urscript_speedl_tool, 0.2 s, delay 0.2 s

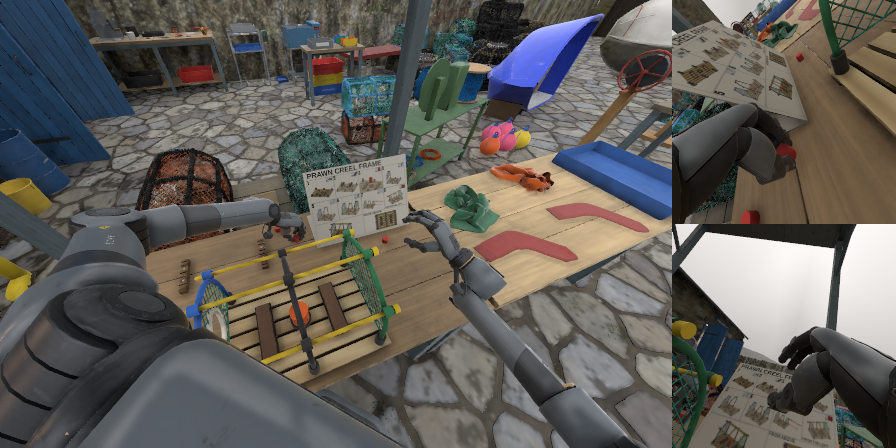R 211 491 422, -74 39 55, -9 -86 50, 47, tips 16 15 123, 26 79 125, 6 79 125, -15 79 121. L -157 683 549, 1 100 1, -86 1 -51, 12, tips 17 -32 123, 25 -62 125, 6 -59 125, -13 -54 121. Base. Camera 740, 0 74 67, 100 0 0

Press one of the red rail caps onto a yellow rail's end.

speedl(in_tool([0.006, -0.049, 0.209, 0.06, 0.24, -0.22]), a=5) # right
rq_move(128) # right
set_thumb([0.000, 0.000, 0.000]) # right
set_index([0.000, 0.000, 0.000]) # right
set_middle([0.000, 0.000, 0.000]) # right
set_ring([0.000, 0.000, 0.000]) # right
speedl(in_tool([-0.049, 0.138, -0.079, 0.55, 0.28, -0.28]), a=5) # left
rq_move(254) # left
set_thumb([0.005, -0.030, -0.030]) # left
set_index([0.000, 0.015, -0.014]) # left
set_middle([0.000, 0.010, -0.005]) # left
set_ring([0.000, 0.000, 0.000]) # left
set_base([0.000, 0.000, 0.00])
